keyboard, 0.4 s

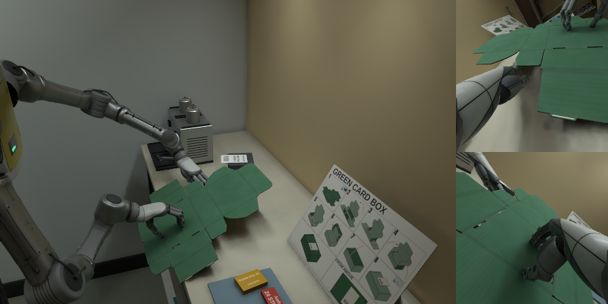R -206 809 1077, 41 90 14, 82 -43 38, 56, tips 13 15 133, 24 87 135, 7 87 134, -11 89 131. L -152 841 1358, 10 98 -16, -74 18 65, 40, tips 30 -105 101, 29 -155 104, 5 -166 110, -19 -156 105. Base. Camera 1651, 0 43 90, 100 1 0

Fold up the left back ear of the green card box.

R> x1 L> d8 f9 s20 k3 e11 x1
